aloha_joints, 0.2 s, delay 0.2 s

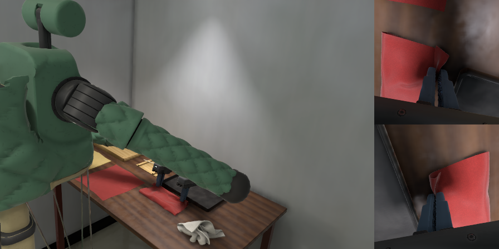R joints 54 45 -86 102 72 -83 -33, 628 -201 29, -25 -1 -97, -97 -1 25, 2. L joints 41 22 -68 94 58 -98 -26, 630 -21 28, -24 -1 -97, 97 1 -24, 7. Torso joints 855. Base. Camera -443 -1088 957, 71 60 -35, 67 -74 9
[0.714, 0.385, -1.190, 1.649, 1.007, -1.702, -0.446, 0.06, 0.940, 0.777, -1.494, 1.772, 1.253, -1.441, -0.574, 0.02, 0.855, 0.000, 0.000, 0.000]

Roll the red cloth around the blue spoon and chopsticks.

[0.714, 0.385, -1.190, 1.649, 1.008, -1.704, -0.445, 0.15, 0.938, 0.781, -1.493, 1.778, 1.248, -1.434, -0.573, 0.15, 0.855, 0.000, 0.000, 0.000]
